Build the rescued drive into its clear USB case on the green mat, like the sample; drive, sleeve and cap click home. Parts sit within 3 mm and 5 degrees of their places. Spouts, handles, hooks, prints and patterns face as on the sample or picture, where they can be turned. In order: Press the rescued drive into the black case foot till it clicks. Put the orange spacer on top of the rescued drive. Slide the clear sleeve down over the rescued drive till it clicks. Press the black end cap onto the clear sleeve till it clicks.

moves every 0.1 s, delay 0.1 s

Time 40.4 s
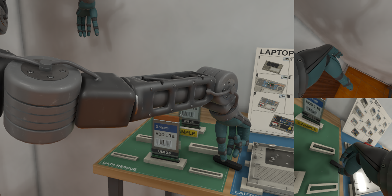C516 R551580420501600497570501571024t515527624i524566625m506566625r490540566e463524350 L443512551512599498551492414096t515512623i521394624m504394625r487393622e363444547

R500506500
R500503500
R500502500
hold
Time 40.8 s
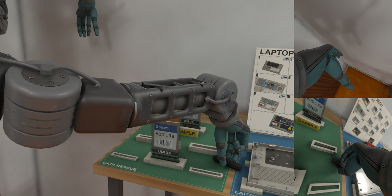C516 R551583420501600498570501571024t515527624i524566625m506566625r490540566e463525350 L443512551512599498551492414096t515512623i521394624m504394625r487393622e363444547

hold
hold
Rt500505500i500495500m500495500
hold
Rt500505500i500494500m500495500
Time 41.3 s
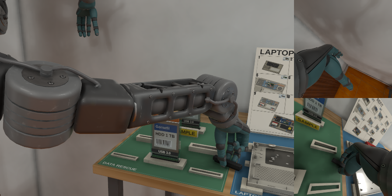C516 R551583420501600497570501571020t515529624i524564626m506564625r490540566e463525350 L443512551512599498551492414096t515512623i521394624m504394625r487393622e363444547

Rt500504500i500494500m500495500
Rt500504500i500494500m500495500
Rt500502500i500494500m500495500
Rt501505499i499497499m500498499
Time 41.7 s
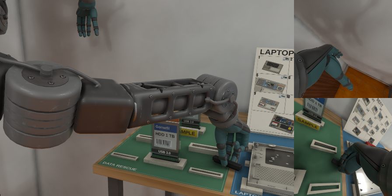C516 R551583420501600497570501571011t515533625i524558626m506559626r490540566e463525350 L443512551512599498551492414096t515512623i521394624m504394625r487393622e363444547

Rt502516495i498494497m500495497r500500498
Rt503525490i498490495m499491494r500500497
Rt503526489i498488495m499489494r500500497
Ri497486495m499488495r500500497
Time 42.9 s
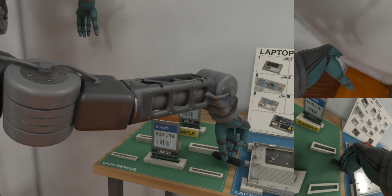C516 R551579420501600497570501571008t515535624i524557626m507558625r490541557e463524350 L443512551512599498551492414096t515512623i521394624m504394625r487393622e363444547

R492453503
R489451504500499500500e502478488
R481455504501496500500t503524490r500501499
R470461504501492500500
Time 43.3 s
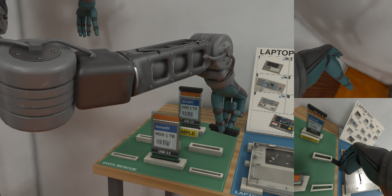C516 R547558422502600498569500572008t515535624i524557626m507558625r490542556e464517345 L443512551512599498551492414096t515512623i521394624m504394625r487393622e363444547

R460471503502488500500
R455478504503486499500
R453485503503485499500
R452490503502484499500e488501475
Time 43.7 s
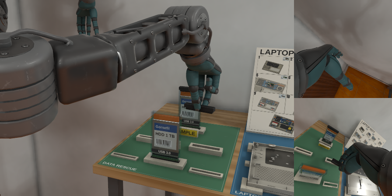C516 R529546423504600501555497583008t515535624i524557626m507558625r490543555e461514334 L443512551512599498551492414096t515512623i521394624m504394625r487393622e363444547

R458495502502486500500
R469497502502489500500
R481498502502493500500
R491499501
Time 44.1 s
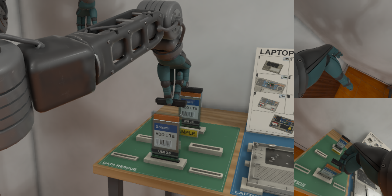C516 R513544424505600505539494592008t515535624i524557626m507558625r490543555e456515325 L443512551512599498551492414096t515512623i521394624m504394625r487393622e363444547

R496500500500499501500
hold
hold
hold
Rt504524490m498487494r500498502
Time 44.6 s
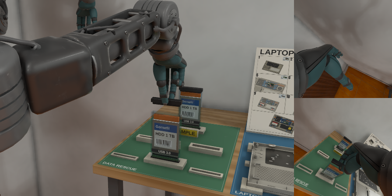C516 R511544424504600505537494592008t515535624i524557626m507558625r490543555e455515324 L443512551512599498551492414096t515512623i521394624m504394625r487393622e363444547

hold
Rr500498502
Rt503524490m499488494r500498502
Rr500498502
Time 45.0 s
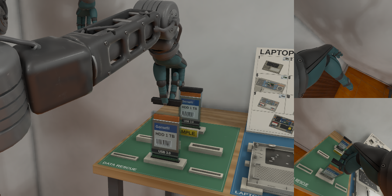C516 R512544424504600505538494592008t516535624i524558626m506558625r490540558e455515324 L443512551512599498551492414096t515512623i521394624m504394625r487393622e363444547

Rr500498502
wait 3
R500502500
R500504500499499501500
R501505501497499501500
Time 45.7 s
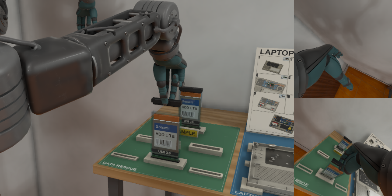C516 R512544424504600505538494592008t516535624i524558626m507558625r490538560e455516324 L443512551512599498551492414096t515512623i521394624m504394625r487393622e363444547

R501505501497499501500
R501506501498499501500
R500506500498500502500
R500506500498500502500
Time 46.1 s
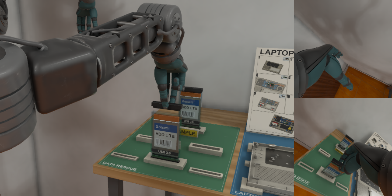C516 R512546424502600502536498593008t516535624i524558626m507558625r490538560e456516326 L443512551512599498551492414096t515512623i521394624m504394625r487393622e363444547

R501505500
R500505500
R500505500
R500505500
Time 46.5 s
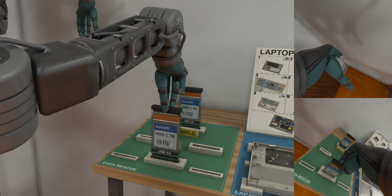C516 R512549424500600500536500593008t516535624i524558626m507558625r490538560e457516327 L443512551512599498551492414096t515512623i521394624m504394625r487393622e363444547

R500503500
hold
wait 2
Rt500508498i499495498m499497499r500502506
Rt502526489i497486494m499488494r500502504
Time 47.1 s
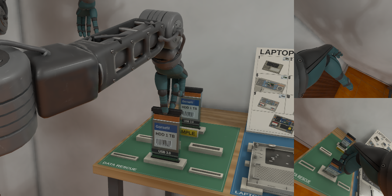C516 R512550424500600500536500593008t516535624i524558626m507558625r490538560e456517326 L443512551512599498551492414096t515512623i521394624m504394625r487393622e363444547

Rt505541477i495478490m498480489r500502500
R500501500t507547472i495475488m498478487r500500497
R499503500i494476488r500500497
R498507499r500500497
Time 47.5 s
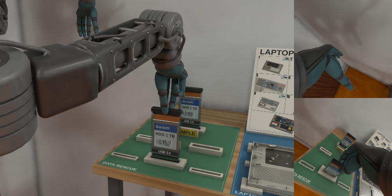C516 R512550424500600500536500593007t516535624i525557625m508557625r490540562e456517326 L443512551512599498551492414096t515512623i521394624m504394625r487393622e363444547

R497510499m497478487
R496513498r500501497
R496516498
R495518498
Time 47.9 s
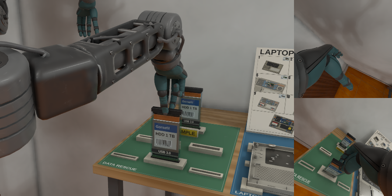C516 R512550424501600501536499593007t515536624i524557625m506557625r490540559e456517326 L443512551512599498551492414096t515512623i521394624m504394625r487393622e363444547

R495518498r500501499
hold
R496517498
Rr500501499
R496516498t507543474i495477489m499480489
R497511498t505537481i496481492m499483492r500501499
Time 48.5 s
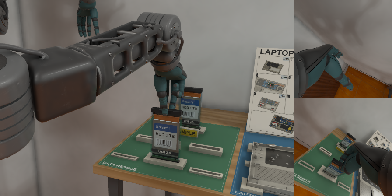C516 R512551424502600501536498593006t515535624i524557625m506557624r490542556e456518325 L443512551512599498551492414096t515512623i521394624m504394625r487393622e363444547

R499505499t504531485i497484493m499486493
R500500500t504528488i496486494m501488494
R501496500t503526490i495488495m501489495
R501496500t502518494i497491497m501493497
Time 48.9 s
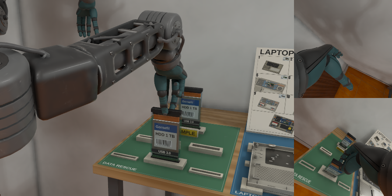C516 R511550424500600500536500593008t515535624i524557625m506557625r490543556e456517326 L443512551512599498551492414096t515512623i521394624m504394625r487393622e363444547

Ri499491497
hold
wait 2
R500501500
R500503500
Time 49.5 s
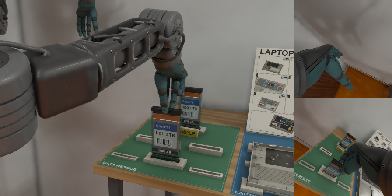C516 R512550424500600500536500593008t515534625i524557626m506557625r490543556e456517327 L443512551512599498551492414096t515512623i521394624m504394625r487393622e363444547

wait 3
Rt501510497i499496498m500496498
Rt499500500i500499500m500499500
Rt500498500i500502500m500502500
Rt500496500i500504500m500504500
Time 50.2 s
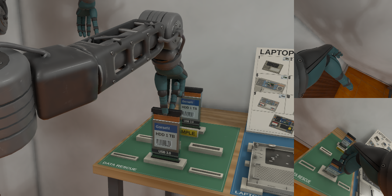C516 R512550424500600500536500593009t515534625i524557626m506558625r490543556e456517327 L443512551512599498551492414096t515512623i521394624m504394625r487393622e363444547

Rt500491500i500512500m500511500r500499502
Rt500481499i500521499m500521500r500498506
Rt500485499m500517500r500498508
Ri499510500r500498506
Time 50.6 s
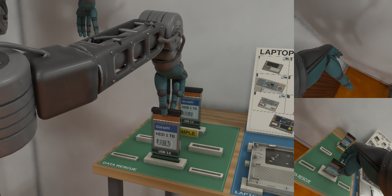C516 R512550424500600500536500593032t514523625i524570626m506570625r490542558e456517327 L443512551512599498551492414096t515512623i521394624m504394625r487393622e363444547

Rm500502500r500499504
hold
Rr500500502
hold
hold
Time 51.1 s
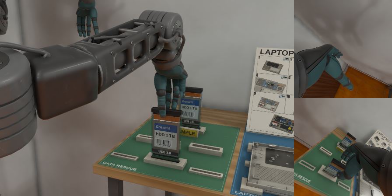C516 R512550424500600500536500593051t514514624i523580626m507579625r490540566e456517327 L443512551512599498551492414096t515512623i521394624m504394625r487393622e363444547

hold
R500494500e501493499
R500483499499500499500
R497475492498500495500
R490474481495500489500
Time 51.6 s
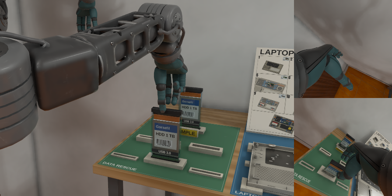C516 R512547424501600499536500593051t514514624i523580626m507579625r490540566e457515326 L443512551512599498551492414096t515512623i521394624m504394625r487393622e363444547

R485477472493500485500
R483481469492500484500
R485483471493501484500
R487486476494501486500
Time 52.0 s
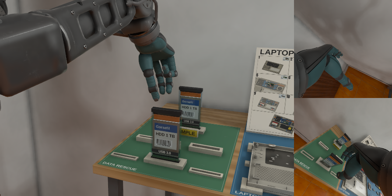C516 R506536411524596489536501593051t514514624i523580626m507579625r490540566e451509316 L443512551512599498551492414096t515512623i521394624m504394625r487393622e363444547

R490490482496500490500
R495494489497500494500
R498497494498500497500
R499498497
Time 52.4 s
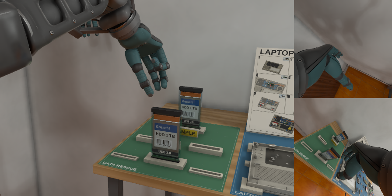C516 R503532404537591484537501593051t514514624i523580626m507579625r490540566e445507308 L443512551512599498551492414096t515512623i521394624m504394625r487393622e363444547

hold
hold
R500500500
hold
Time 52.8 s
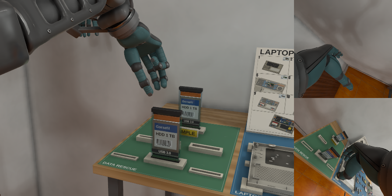C516 R503532403537591484537501593051t514514624i523580626m507579625r490540566e444507307 L443512551512599498551492414096t515512623i521394624m504394625r487393622e363444547

hold
hold
hold
hold
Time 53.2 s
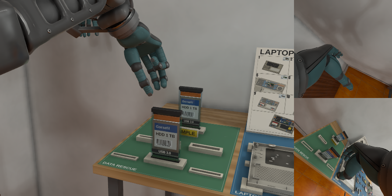C516 R503531403537591484537501593051t514514624i523580626m507579625r490540566e444507307 L443512551512599498551492414096t515512623i521394624m504394625r487393622e363444547

hold
hold
hold
hold
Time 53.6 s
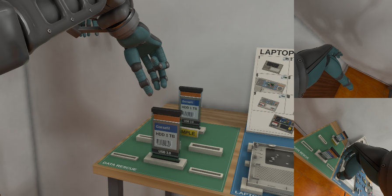C516 R503532403537591484537501593051t514514624i523580626m507579625r490540566e444507307 L443512551512599498551492414096t515512623i521394624m504394625r487393622e363444547

done
